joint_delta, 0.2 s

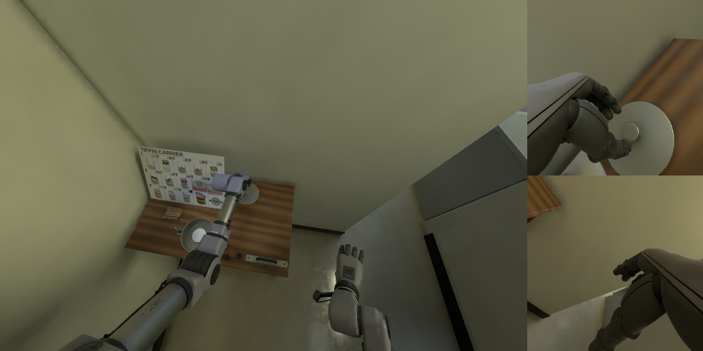R joints -29 12 132 159 53 -170, 362 -267 156, 26 -40 -88, 96 2 27, 96, tips 15 -12 123, 26 105 124, 5 106 125, -16 106 122, -40 102 103. L joints 29 -4 60 8 -54 -19, 636 199 78, -1 -1 -100, -96 30 0, 41, tips 15 -19 124, 23 -75 125, 5 -75 125, -11 -40 66, -27 -38 59. Torso joints 587. Base. Head 12 58. Camera 228 14 886, 53 11 -84, 21 -98 0

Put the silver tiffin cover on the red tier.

R500500500501500500500t500500500 L508498472496524498500t500500500i500499500m500500500r500500500l500500500 B500500500
